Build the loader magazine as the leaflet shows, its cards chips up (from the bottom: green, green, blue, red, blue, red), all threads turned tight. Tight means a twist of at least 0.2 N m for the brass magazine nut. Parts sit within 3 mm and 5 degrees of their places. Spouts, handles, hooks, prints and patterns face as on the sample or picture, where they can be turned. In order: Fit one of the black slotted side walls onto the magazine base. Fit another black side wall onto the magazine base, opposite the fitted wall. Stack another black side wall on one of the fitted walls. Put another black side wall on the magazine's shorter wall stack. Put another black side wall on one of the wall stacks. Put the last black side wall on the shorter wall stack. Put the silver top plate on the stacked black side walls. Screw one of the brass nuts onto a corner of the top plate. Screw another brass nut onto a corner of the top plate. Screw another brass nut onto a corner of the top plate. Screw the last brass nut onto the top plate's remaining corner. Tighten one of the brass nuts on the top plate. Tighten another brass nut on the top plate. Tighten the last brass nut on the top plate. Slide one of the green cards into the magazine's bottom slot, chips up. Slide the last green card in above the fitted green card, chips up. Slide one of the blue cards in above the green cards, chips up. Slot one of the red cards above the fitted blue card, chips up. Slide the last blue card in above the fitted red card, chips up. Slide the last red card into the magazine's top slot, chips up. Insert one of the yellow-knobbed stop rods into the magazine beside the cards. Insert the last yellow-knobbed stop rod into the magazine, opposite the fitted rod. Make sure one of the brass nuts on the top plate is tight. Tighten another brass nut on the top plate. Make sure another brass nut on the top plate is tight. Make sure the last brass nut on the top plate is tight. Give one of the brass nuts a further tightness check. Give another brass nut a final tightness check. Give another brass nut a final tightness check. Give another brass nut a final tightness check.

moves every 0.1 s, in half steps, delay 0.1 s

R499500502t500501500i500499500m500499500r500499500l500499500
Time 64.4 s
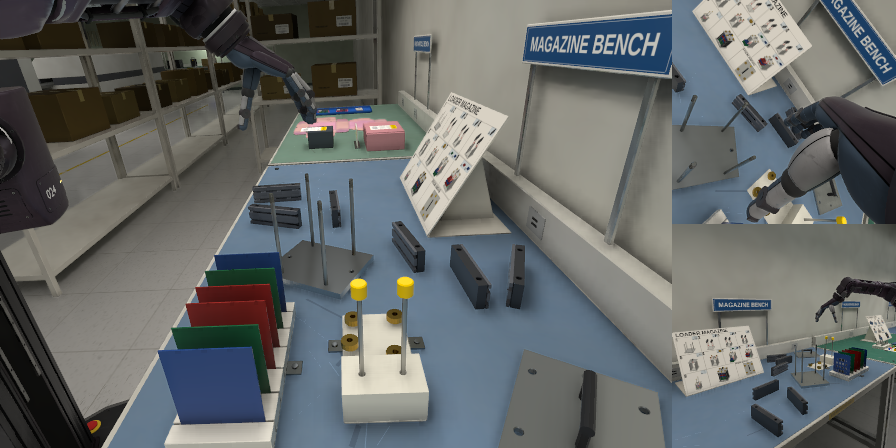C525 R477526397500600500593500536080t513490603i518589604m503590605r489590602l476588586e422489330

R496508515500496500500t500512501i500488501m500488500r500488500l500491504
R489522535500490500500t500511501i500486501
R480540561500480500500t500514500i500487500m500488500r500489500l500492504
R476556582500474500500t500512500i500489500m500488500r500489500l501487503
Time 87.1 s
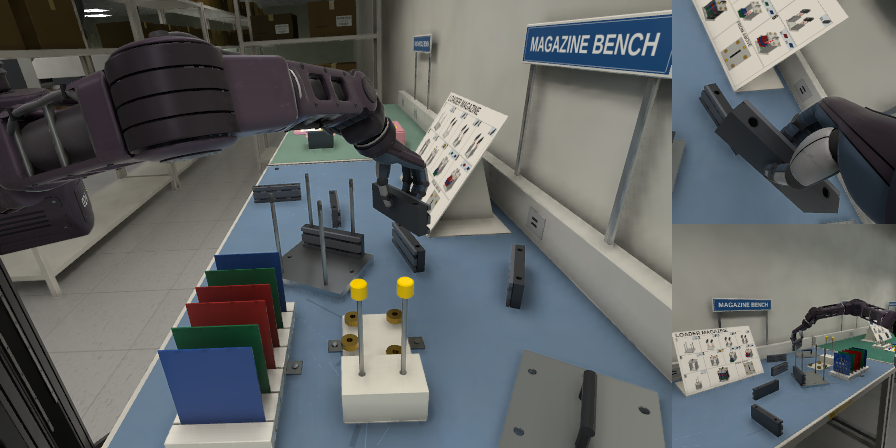C525 R518559401501600500582499558018t513524605i517555605m503554605r489553602l476551591e465509327

R382436513500452503500
R382438513499452502500e474486465
R382444513499450502500e476486469
R385462513500452500500
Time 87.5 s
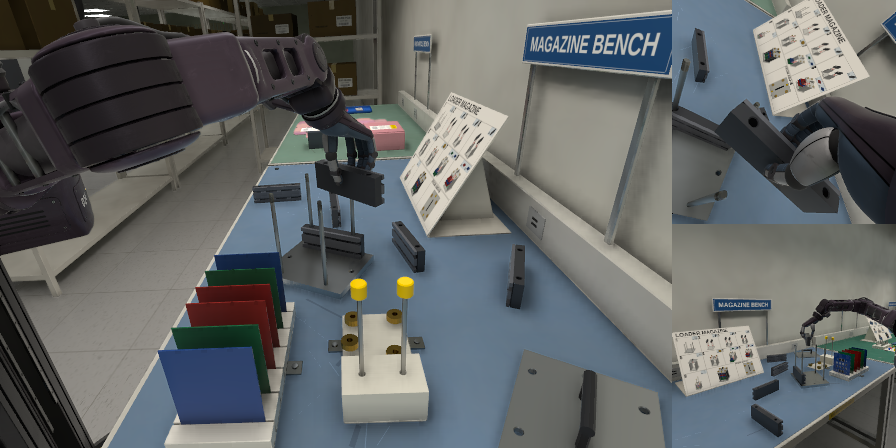C525 R496548403501600501560499580018t513524605i517555605m503554605r489553602l476551591e460507320

R397484510500458503500
R427508509500470503500
R459522505500482503500
R483522504500492500500
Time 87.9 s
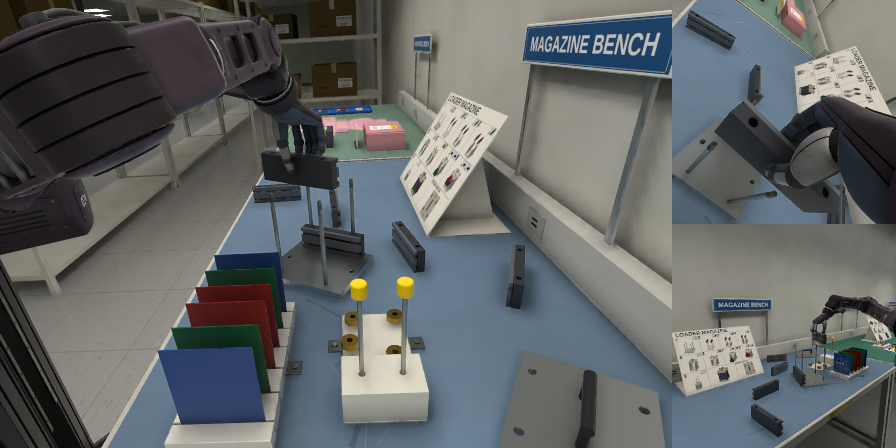C525 R479546404500600501539499592018t513524605i517555605m503554605r489553602l476551591e458508317

hold
Rt498509497i500495499m500499500r501498499l501499500
hold
hold
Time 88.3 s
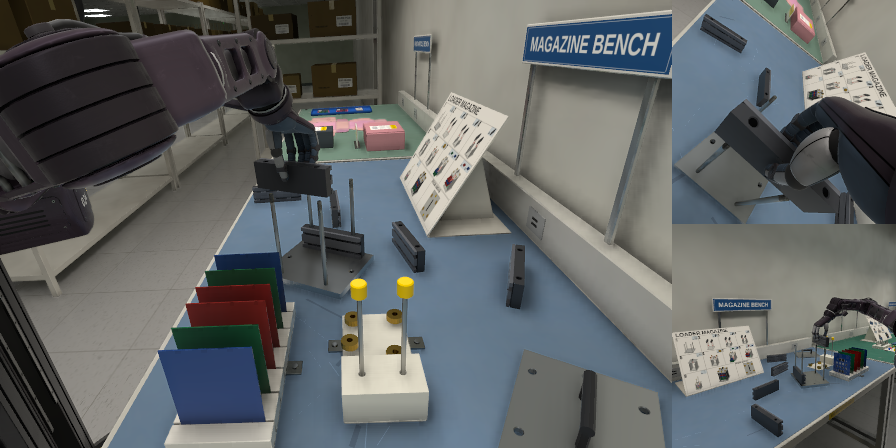C525 R478548404500600501537499593018t512524605i518555605m503554605r490553602l476551592e458509317

hold
hold
R499500502
hold
R500500503
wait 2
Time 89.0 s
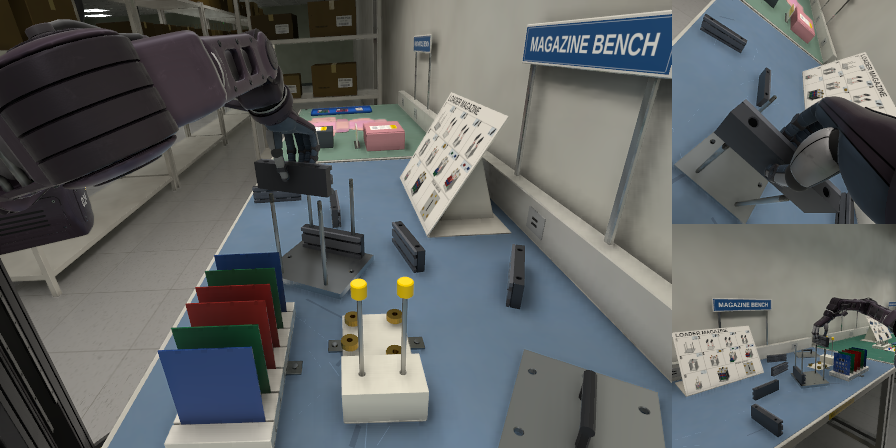C525 R479548405500600501537499593018t512524605i518555606m503554605r490553602l476551592e458509317

Rt500509498r500499500l499500500
R497502500
R496506502499502502500
R496510502499504502500
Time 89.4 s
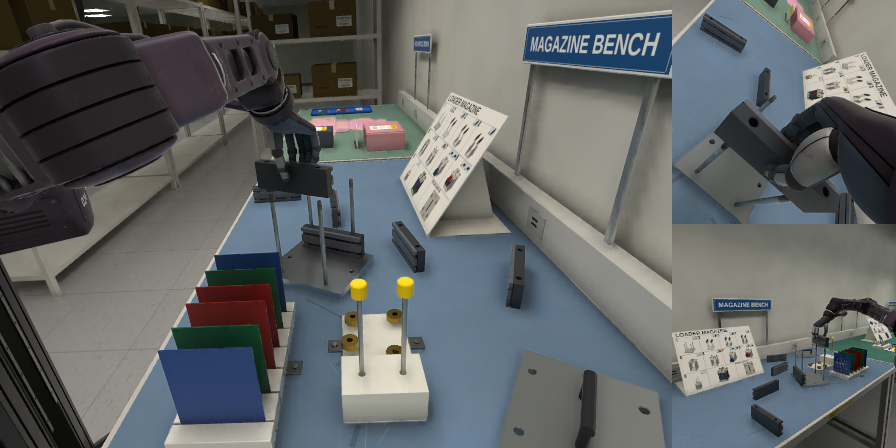C525 R479549405500600501537500593018t512524605i518555606m503554605r490553602l475551592e458509317

R496512502
R497512500
R499510502
R499510502
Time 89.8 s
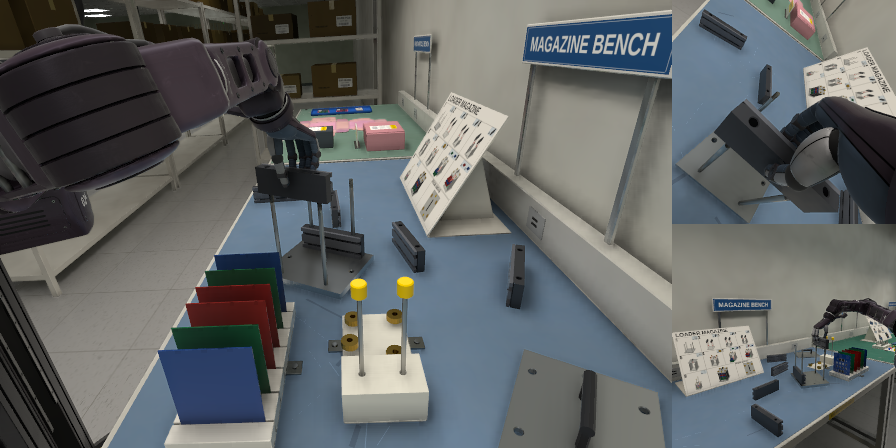C525 R478551405499600500539500592018t512524605i518555606m503554605r490553602l475551592e459510317

R497512503
R496512502
R497508500
Rl501499500
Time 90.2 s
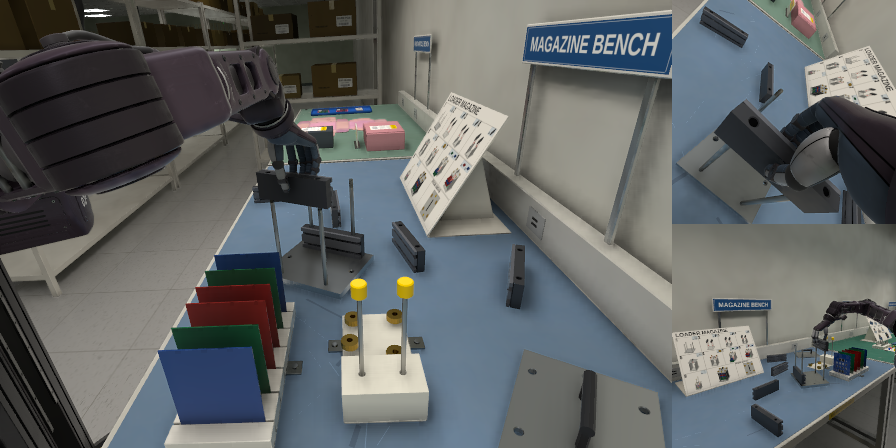C525 R478554405499600500539500592018t512524605i518555606m503554605r490553602l475551592e459510317

R499500502
hold
hold
R499524502
R499550502e503512500
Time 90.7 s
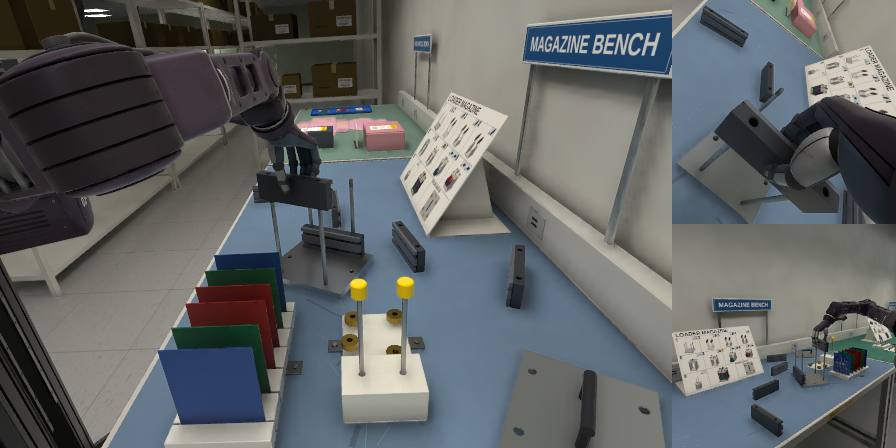C525 R478555405499600500539500592018t512524605i518555606m503554605r490553602l476551592e459511317

R497572500
R497576500
R497580500498500499500
R499582502
